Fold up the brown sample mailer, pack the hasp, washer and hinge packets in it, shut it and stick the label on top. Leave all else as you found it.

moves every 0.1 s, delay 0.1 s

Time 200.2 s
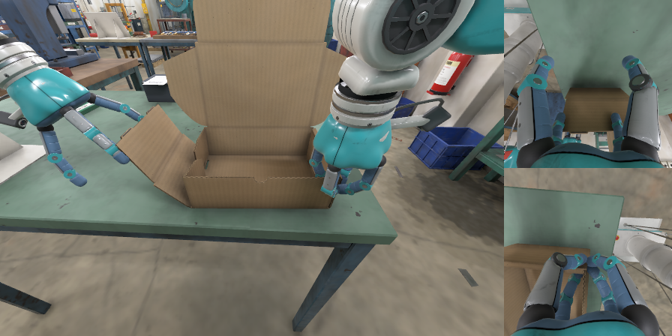C540 R535554299514599510433516427004t500489622i505500621m500506619r487500622e599495287 L446545312545590501435531569105t500561626i558500627m500443627r442500627e371493261 E500540

Rt499523482i476501481r537501467 L519486482499500504500t500475498i463500493m500536493r537500493
L520488477499500504500t500482496i476500493m500523493r524500493
Rt499523482i476501482r537501467 L520491478501500504500t500507496i518500497m500479496r482500497
L520495483502500504500t500521498i535500501m500463500r460500499
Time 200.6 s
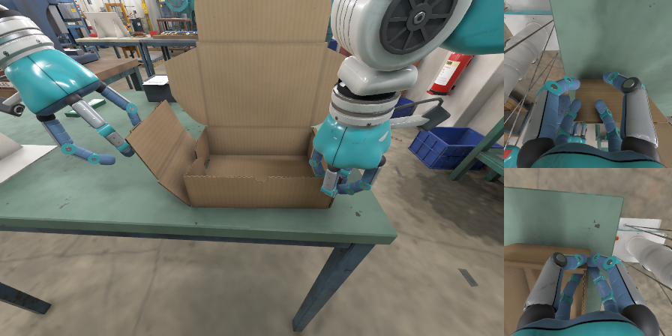C540 R535554299514599510433517427004t500489622i505500621m500506619r486500622e599494287 L454540305539592501433528569040t500534625i520500622m500480622r480500622e373491265 E500540

L521497490503500503500t500528499i541500501m500459501r446500496
L520498493504500503500r454500491
Rt499523482i476501482r537501467 L519499494505500502500r466500489
Rt499523482i476501483r537501467 L519501496506500500500
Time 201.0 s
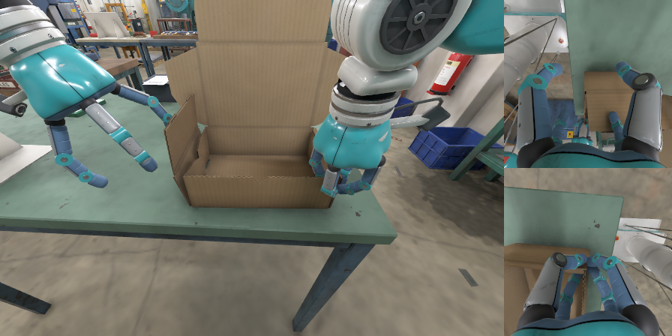C540 R535554299514599510433517427004t500489622i505500621m500506619r486500622e599494287 L463539300534594506432521570109t500562623i560500624m500439624r428500620e378493270 E500540

Rt499523482i477501483r537501467 L519504498506500499500r491500496
Rt499523482i477501483r537501467 L518507500507501498500r499500500
Rt499523482i477501483r537501467 L517510501507501497500t500499500i499500500m500500499r505500503
Rt499523482i477501483r537501467 L516512501508501496500t500499500r511500505
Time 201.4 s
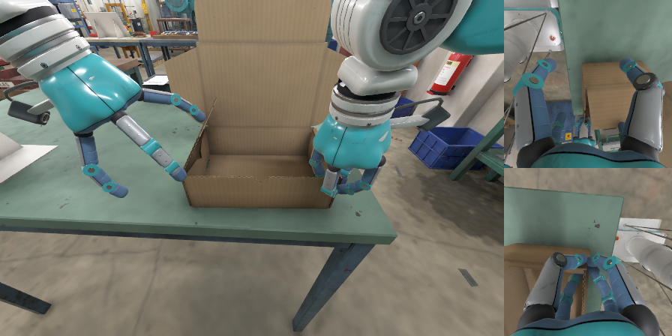C540 R535554299514599510433517427004t500489622i505500621m500506619r486500622e599494287 L470542300536592515432515572113t500564623i563500623m500437623r416500615e382498271 E500540

Rt499523482i477501483r537501467 L514514500509501496500r514500506
Rt499523482i477501483r537501467 L511515500508502496500r516500506
Rt499523482i477501484r537501467 L507515500507502497500t500499500m500501500r517500506
Rt499523482i477501484r537501467 L503514500505501498500t500499501i494500501m500507502r516500507
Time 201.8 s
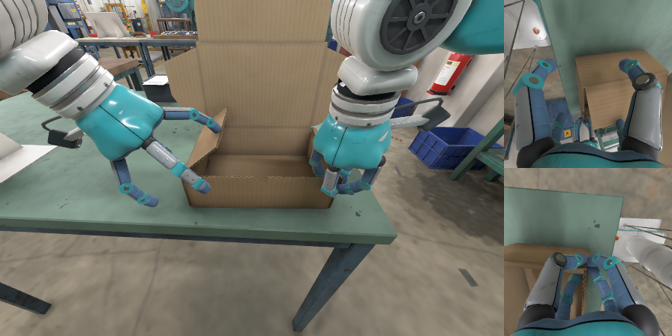C540 R535554299514599510433517427004t500489622i505500621m500506619r486500622e598494287 L476548301542587525434511574112t500563623i562500623m500437623r425500619e383505269 E500540

Rt499524482i477501484r537501467 L501512500504501499500t500491502i482500501m500518502r524500506
Rt499524482i477501484r537501467 L499509501503500499500t500483502i471500500m500529501r534500504
Rt499524482i477501484r537501466 L499507500t500484501i474500499m500527499
Rt499524482i478501484r537501466 L500504501501500500500t500477497i468500493m500533492r540500494
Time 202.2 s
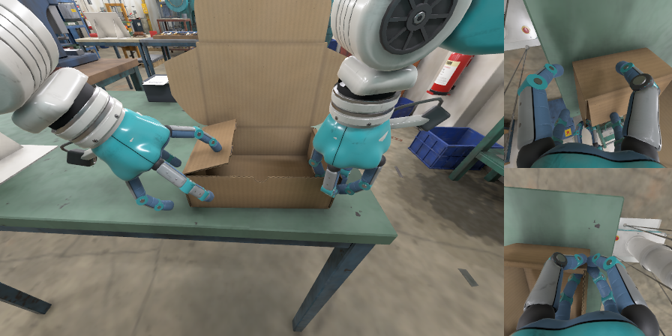C540 R535554299514599510433517427004t500489622i505500621m500506619r486500622e598494287 L477552302545584530435508575081t500551625i543500624m500457625r446500625e383508266 E500540

Rt499524481i478501484r537501466 L502501502t500473492i467500486m500534485r542500486
Rt499524481i478502484r537501466 L503499504500500501500t500506498i518500500m500482500r492500498
Rt499524481i478502484r537501466 L504499506t500516500i529500503r479500500
Rt499524481i478502484r537501466 L505499505501500502500t500521501i539500504m500464506r469500502
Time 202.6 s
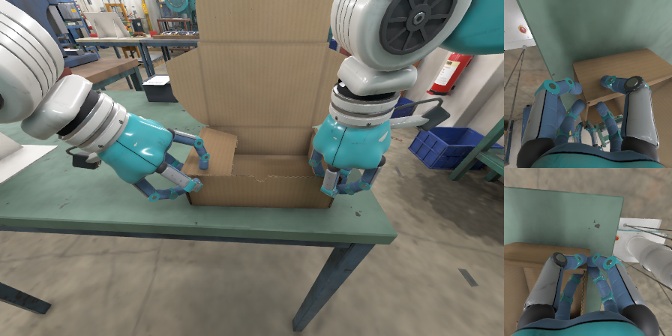C540 R535554299514599510433517427004t500489621i505500621m500506619r486500622e599495287 L478553303545584531435507575048t500537622i527500620m500475620r469500621e384508267 E500540

Rt499524482i478502485r537501466 L505499503501499502500t500499500i508500501m500492501r487500500
Rt499524482i478502485r537501466 L504500501499499502500t500498500i500500499m500497500r490500499
Rt499524482i478502485r537501466 L503501499497499503500i495500500r496500499
Rt499524482i478502485r537501466 L502504499496498505500r497500500
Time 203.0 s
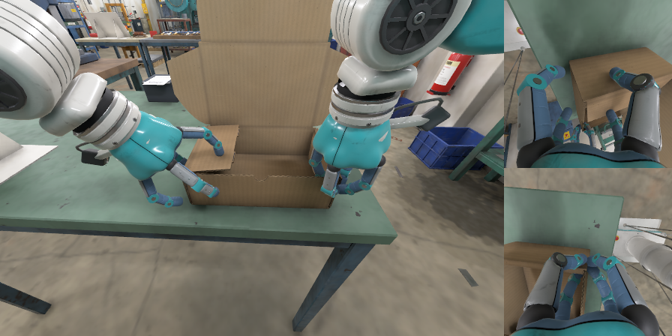C540 R535554299514599510433517427004t500489621i505500621m500506619r486500622e599495287 L479553304542585531434505575078t500546623i547500623m500454623r446500622e387509269 E500540

Rt499524481i478502485r537501466 L502506499494498506500r501500500
Rt499524481i479502485r537501466 L502506499493498507500r503500501
Rt499524481i479502485r537501466 L501506499493498508500t500496500i496500500m500504500r500500501
Rt499524481i479502485r537501466 L501505498493498509500t500495500i495500500m500505500r502500501
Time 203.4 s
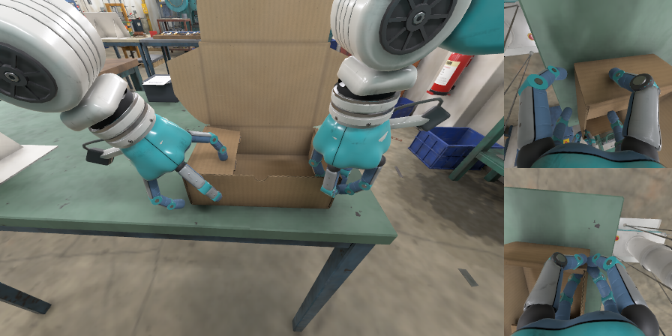C540 R535554299514599510433517427004t500489621i505500621m500506619r486500622e598495287 L480556303533591525431505572080t500547623i547500623m500454623r445500622e392508274 E500540

Rt498524481i479502485r537501465 L500504498493498509500i495500500
Rt498524481i479502485r537501465 L500503498493498509500i495500500m500504500r509500501
Rt498524481i479502486r537501465 L500504497494499509500t500496499i493500499m500507499r513500500
Rt498524481i479502486r537501465 L499504497495499509500
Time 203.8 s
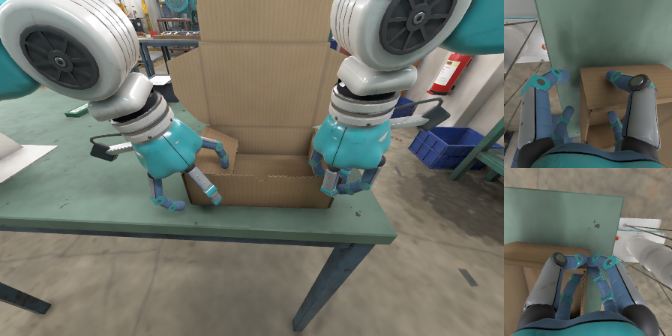C540 R535554299514599510433517427004t500489621i505500621m500506619r486500622e598495287 L480558303520597516429503570070t500542623i542500623m500459623r445500623e398507278 E500540

Rt498524481i479502486r537501465 L499504497495499508500r511500500
Rt498524481i479502486r537501465 L498504497497499508500t500499500
Rt498524481i480502486r537501465 L498505497498499507500r507500501
Rt498524481i480502486r537501465 L498505497500499506500
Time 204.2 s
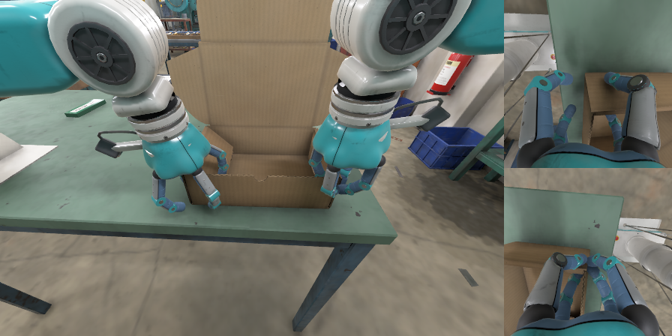C540 R535554299514599509433517427004t500489621i505500621m500506619r486500622e598495287 L479560301509599511428499569062t500539622i537500622m500464622r452500623e403506281 E500540

Rt498524481i480502486r537501465 L498505497502499505500
Rt498524481i480502487r537501465 L497505496502499505500
Rt498524481i480502487r538501465 L496504495502500504500t500494499i493500499m500507499r511500499
Rt498524481i480502487r538501465 L495502492503500503500
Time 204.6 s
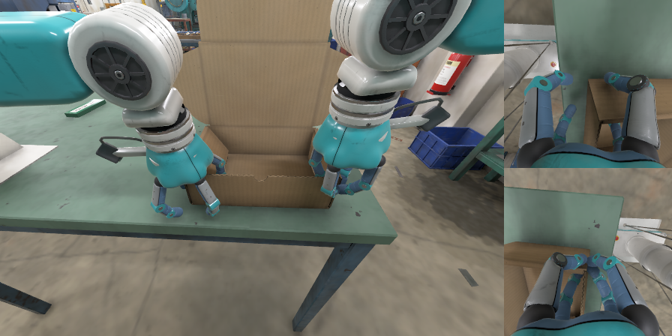C540 R535554299514599509433517427004t500489621i505500621m500506619r486500622e598495287 L478563300501599513427492568062t500539622i537500622m500464622r453500623e405507281 E500540

Rt498524481i480502487r538501465 L495500491503500501500t500494500
Rt498524481i480502487r538501465 L497499493502500500500t500495500i495500500m500505500r510500499
Rt498524481i480502487r538501465 L498499497t500495500i495500500m500505500r510500499
Rt498524481i480502487r538501465 Lt500495500i495500500m500505500r510500499
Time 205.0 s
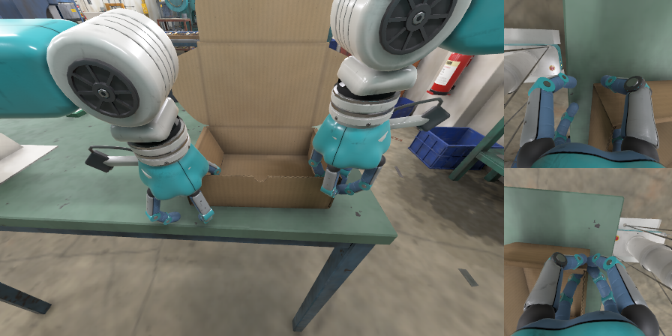C540 R535554299514599509433517427004t500489621i505500621m500506619r486500622e598495287 L476563297500599517427488568047t500532622i529500621m500471621r459500623e404508281 E500540

Rt498524481i480502487r538501465 Lt500496500i495500500m500505500r510500499
Rt498524481i480502487r538501465 Lt500496499i496500499m500504499r510500498
Rt498524481i480502487r538501465 Lt500496499i495500499m500504499r510500498
Rt498524481i480502487r538501465 Lt500496499i495500499m500505499r510500498
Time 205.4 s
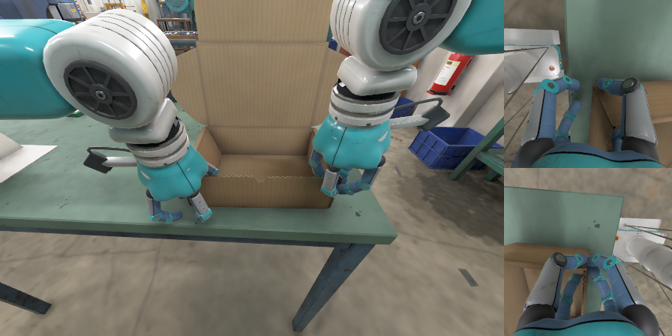C540 R535554299514599509434517427004t500489621i505500621m500506619r486500622e598495287 L476563297500599517427488568037t500526621i524500621m500476621r464500623e404508280 E500540

Rt498524481i480502487r538501465 Lt500496500i495500499m500505499r511500498
Rt498524481i480502487r538501465 Lt500495499i494500498m500506498r512500497
R501502499t498524481i480502487r538501465 Lt500495499i493500498m500507498r513500497
Rt498524481i480502487r538501465 Lt500495499i493500498m500507498r513500497
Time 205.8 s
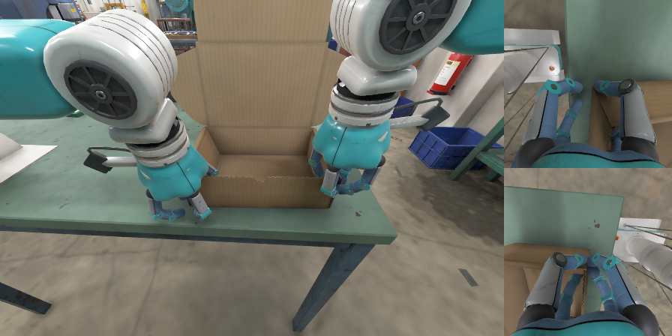C540 R535554299514599509434516427004t500489621i505500621m500506619r486500622e598495287 L476563297500599517427488568026t500522621i518500620m500482620r468500622e404508280 E500540

Rt498524481i481502487r538501465 Lt500493498i493500498m500507498r515500496
Rt498524480i481502487r538501464 Lt500492498i493500498m500507498r517500495
Rt498524480i481502487r538501464 Lt500491497i493500498m500507498r519500494
Rt498524481i481502488r538501465 L499499500500499498500t500490496i494500498m500506498r521500493
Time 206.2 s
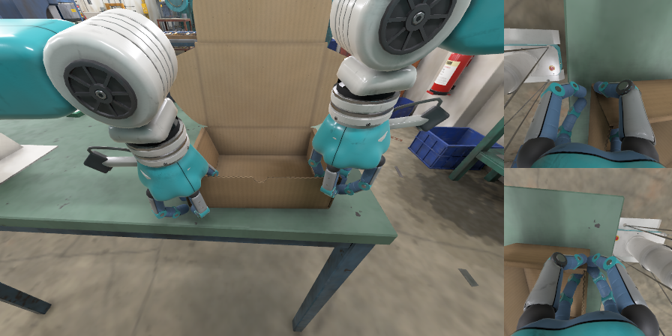C540 R535554299514599509434516427004t500489621i505500621m500506619r486500622e598495287 L476563297500599517428488568017t500520621i510500617m500490617r469500622e404508281 E500540

Rt498524481i481502488r538501465 L498500500500499496500t500489495i495500497m500505497r522500492
Rt498524481i481502488r538501465 L497500499500500493500t500489495i495500497m500505497r523500491
Rt498524481i481502488r538501465 L497500499500500489500t500488494i495500497m500505497r523500490
Rt498524481i481502488r538501465 L496500499500499485500i494500497m500506497r524500490
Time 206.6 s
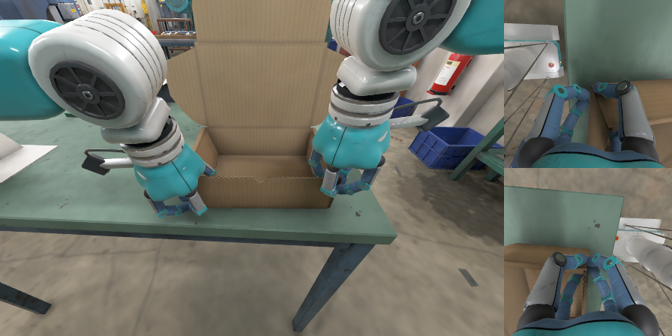C540 R535554299514599509434516427004t500489621i505500621m500506619r486500622e598495287 L476563297508598517427494568012t500518621i507500616m500493616r471500623e398508277 E500540

Rt498524481i481502488r538501465 L497501499501499485500t500489495i493500496m500507496r525500489
Rt498524481i481502488r538501465 L498500500501499490500
Rt498524480i481502487r538501464 Lt500491496i491500495m500508495r524500488
Rt498524481i481502488r538501464 Lt500489495i488500493m500511493r526500486
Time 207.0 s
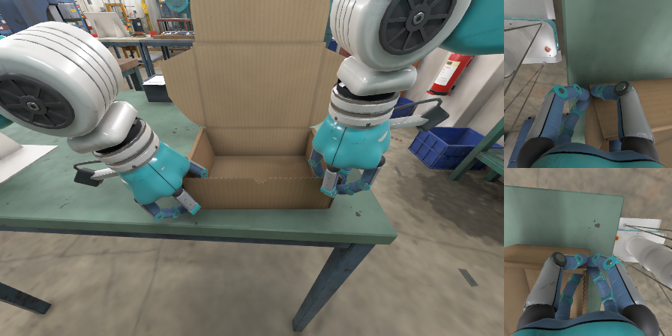C540 R535554299514599509434516427004t500489621i505500621m500506619r486500622e598495287 L475563298524595518426506567006t500514619i507500616m500494616r476500622e391509272 E500540

Rt498524481i481502488r538501464 Lt500487494i487500492m500513492r527500485
Rt498525481i481502488r538501464 Li486500491m500513491r527500484
Rt498525481i481502488r538501464 Lt500488494i485500490m500514491r527500484
Rt498525480i481502488r538501464 Lt500488494i484500489m500515490
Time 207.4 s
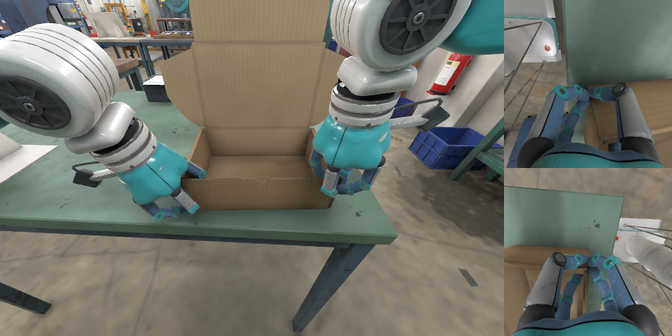C540 R535554299514599509434517427004t500489621i505500621m500506619r487500622e599495287 L475564298524595518426506567003t500511618i506500616m500495616r481500621e391509272 E500540

Rt498525480i481502488r538501464 Lt500487492i484500487m500516488r526500483
Rt498525480i481502488r538501464 Lt500484491i481500486m500519486r526500483
Rt498525480i481502488r538501464 Lt500484490i480500484m500520485r526500482
Rt498524481i482502488m500477480r537501466 Lt500482489i479500483m500521484
